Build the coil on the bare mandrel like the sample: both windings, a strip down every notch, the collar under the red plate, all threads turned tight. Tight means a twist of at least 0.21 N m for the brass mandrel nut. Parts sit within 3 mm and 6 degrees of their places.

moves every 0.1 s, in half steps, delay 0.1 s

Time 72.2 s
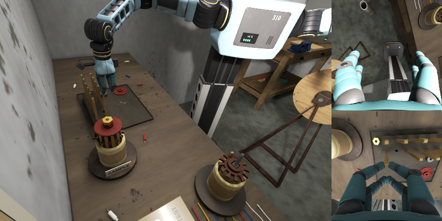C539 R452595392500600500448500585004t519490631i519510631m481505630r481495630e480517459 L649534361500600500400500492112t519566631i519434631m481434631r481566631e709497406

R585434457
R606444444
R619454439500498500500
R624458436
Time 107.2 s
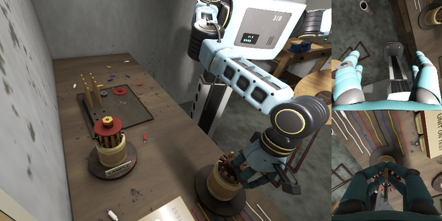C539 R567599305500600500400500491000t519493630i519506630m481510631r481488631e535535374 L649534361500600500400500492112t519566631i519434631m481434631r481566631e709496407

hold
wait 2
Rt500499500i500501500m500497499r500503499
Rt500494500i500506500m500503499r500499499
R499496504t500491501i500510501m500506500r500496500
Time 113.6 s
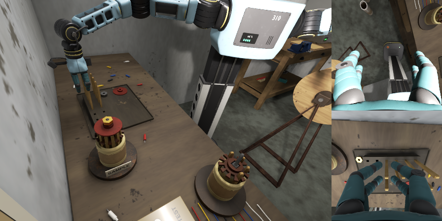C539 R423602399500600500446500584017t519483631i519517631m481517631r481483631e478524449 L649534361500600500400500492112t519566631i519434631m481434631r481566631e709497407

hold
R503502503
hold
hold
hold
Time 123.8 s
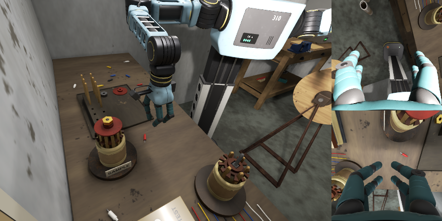C539 R503591351500600500444501583018t519483631i519517631m481517631r481483631e479527424 L649534361500600500400500492112t519566631i519434631m481434631r481566631e709498406

R390500590
R390500590e496476594
R390498590
R390498590
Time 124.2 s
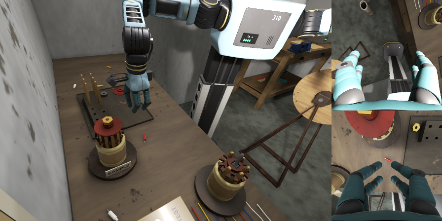C539 R484591365500600500444500583018t519483631i519517631m481517631r481483631e477522440 L649534361500600500400500492112t519566631i519434631m481434631r481566631e709498406

R390500590502502501500
R389500589
R389500589
R390500590e512494550
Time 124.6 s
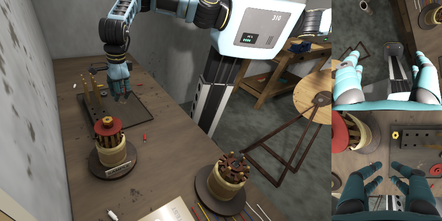C539 R466592379501600500445500583018t519483631i519517631m481517631r481483631e478519453 L649534361500600500400500492112t519566631i519434631m481434631r481566631e709498406

R390500590499502502500
R390502590
R392504589
R405512579
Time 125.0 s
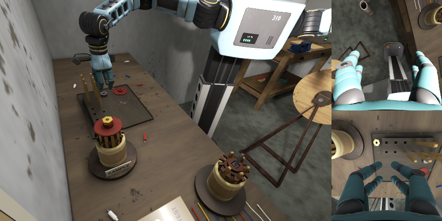C539 R447592393501600500445500584018t519483631i519517631m481517631r481483631e480518460 L649534361500600500400500492112t519566631i519434631m481434631r481566631e709498406

R423522565
R451530542
R476534522
R492526509
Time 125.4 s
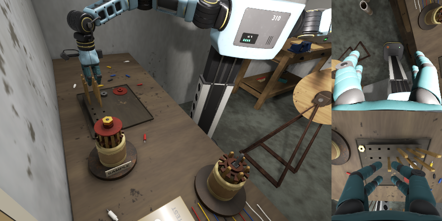C539 R433595404501600500446501584018t519483631i519517631m481517631r481483631e480518461 L649534361500600500400500492112t519566631i519434631m481434631r481566631e709498406

hold
hold
hold
hold
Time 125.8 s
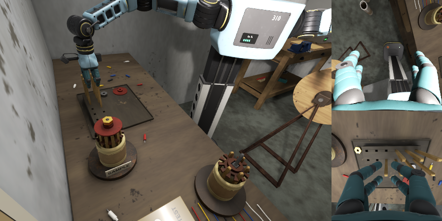C539 R432599405500600500445500584018t519483631i519517631m481517631r481483631e480519460 L649534361500600500400500492112t519566631i519434631m481434631r481566631e709498406

hold
hold
R506498500
hold
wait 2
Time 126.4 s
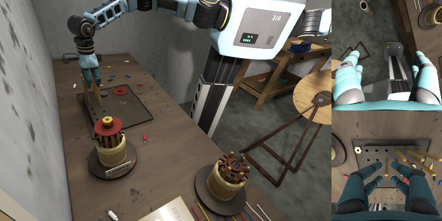C539 R432599405500600500446500584018t519483631i519517631m481517631r481483631e480519460 L649534361500600500400500492112t519566631i519434631m481434631r481566631e709498406

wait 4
R502508501
R500518500
R500526500500502500500
R502526501
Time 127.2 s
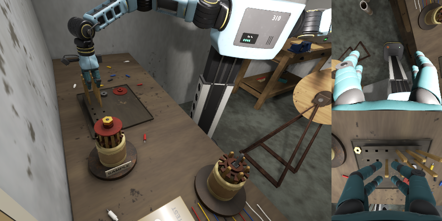C539 R432601405500600500445500584018t519483631i519517631m481517631r481483631e480519459 L649534361500600500400500492112t519566631i519434631m481434631r481566631e709498406

R500518503
hold
hold
hold
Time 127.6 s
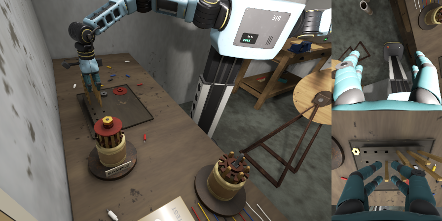C539 R432604405500600500446500584018t519483631i519517631m481517631r481483631e480520458 L649534361500600500400500492112t519566631i519434631m481434631r481566631e709498406

Rt500506500i500494500m500495500r500505500
hold
Rt500506500i500494500m500495500r500505500
Rt500506500i500494500m500495500r500505500
Rt500506500i500494500m500495500r500505500
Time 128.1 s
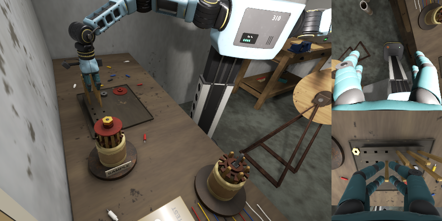C539 R432604405500600500446500584006t519489631i519511631m481513631r481487631e480520458 L649534361500600500400500492112t519566631i519434631m481434631r481566631e709498406

Rt500506500i500494500m500499500r500501500
R503496503t500502499i500496498m500495498r500504498
R503478503t500505496i500490494m500488494r500511494e502504510
R502456501t500501498i500496497m500494497r500506497
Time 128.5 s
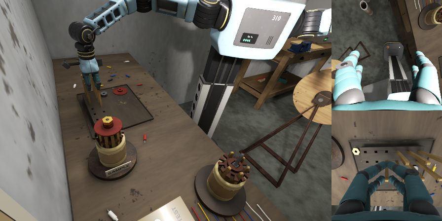C539 R432604405500600500446500584000t519494631i519507631m481511631r481488631e480520458 L649534361500600500400500492112t519566631i519434631m481434631r481566631e709498406

R502434501m500495498r500505498
R506422500i500498499
R530422481
R555430460500498500500
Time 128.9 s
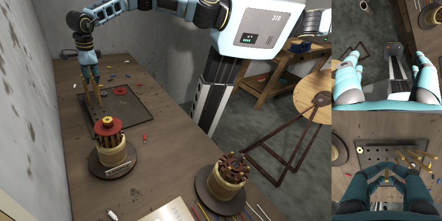C539 R433593404500600500446500584000t519493630i519506630m481511631r481489631e480519461 L649534361500600500400500492112t519566631i519434631m481434631r481566631e709498406

R581444440500492500500
R597454428500488500500e498496493
R606462423500484500500e494500482
R609464420500484500500e491508474
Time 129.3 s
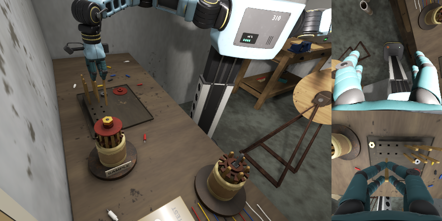C539 R445584394499600500443500582000t519493630i519506630m481511631r481489631e481516462 L649534361500600500400500492112t519566631i519434631m481434631r481566631e709498406

R610468418500484497500
R610468418500484497500
R612470419500484497500
R612470419500486500500
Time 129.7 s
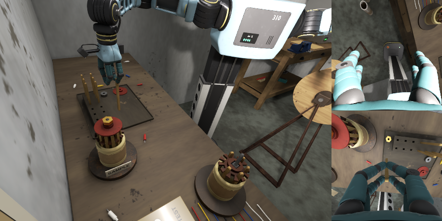C539 R463579381500600500435500576000t519493630i519506630m481511631r481489631e479517457 L649534361500600500400500492112t519566631i519434631m481434631r481566631e709497406

R612470419498486499500
R610470418498486499500
R610470418498486499500
R610470418498486499500
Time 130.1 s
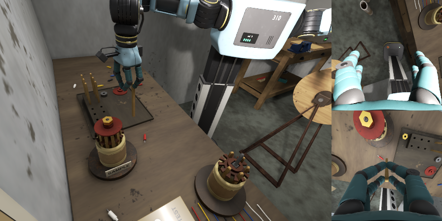C539 R481574367500600500429500571000t519493630i519506630m481511631r481489631e478519446 L649534361500600500400500492112t519566631i519434631m481434631r481566631e709497406

R610470418498486499500
R610470418500488500500
R612470419500488500500
R612470419500488500500
